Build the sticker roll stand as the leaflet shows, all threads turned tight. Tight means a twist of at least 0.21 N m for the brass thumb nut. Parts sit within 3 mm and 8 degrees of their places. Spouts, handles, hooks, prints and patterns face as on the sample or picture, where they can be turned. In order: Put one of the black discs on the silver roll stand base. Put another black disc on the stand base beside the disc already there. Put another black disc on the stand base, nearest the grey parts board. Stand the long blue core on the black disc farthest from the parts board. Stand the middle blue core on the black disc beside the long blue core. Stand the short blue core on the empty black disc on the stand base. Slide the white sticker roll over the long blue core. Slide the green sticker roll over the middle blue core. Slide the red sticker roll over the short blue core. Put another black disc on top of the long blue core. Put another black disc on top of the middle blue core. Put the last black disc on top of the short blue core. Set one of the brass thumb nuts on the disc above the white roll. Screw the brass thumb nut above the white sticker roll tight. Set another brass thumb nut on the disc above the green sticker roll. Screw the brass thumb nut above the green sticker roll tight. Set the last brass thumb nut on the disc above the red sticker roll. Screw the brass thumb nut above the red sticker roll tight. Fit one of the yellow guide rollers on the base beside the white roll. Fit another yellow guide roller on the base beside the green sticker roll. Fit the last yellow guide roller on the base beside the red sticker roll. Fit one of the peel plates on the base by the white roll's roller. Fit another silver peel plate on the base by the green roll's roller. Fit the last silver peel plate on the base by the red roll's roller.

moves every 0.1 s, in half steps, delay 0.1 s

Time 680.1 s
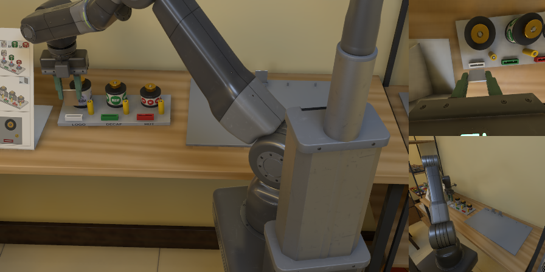C539 R415723567501600500600499503035e474615515

R502500498
hold
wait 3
R504498500
hold
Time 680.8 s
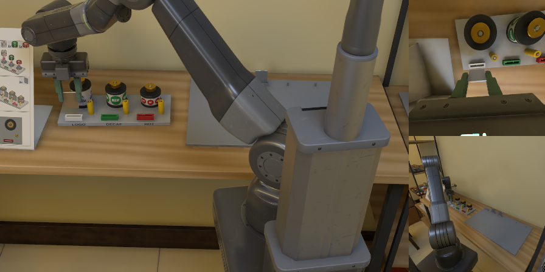C539 R415724567500600500600500503035e474615515

hold
R502496498
hold
R502500498
R502510498
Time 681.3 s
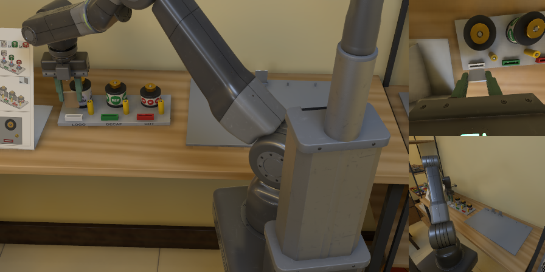C539 R415724568500600500600500503035e474615515

R502520498502500502500
R502528500
R502530500
R502526498
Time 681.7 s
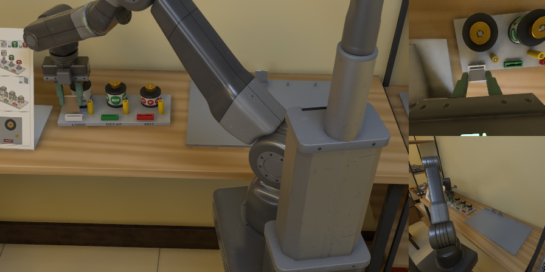C539 R415729568500600501600500503035e472617516

R502518498
R502514498
R502512498
hold
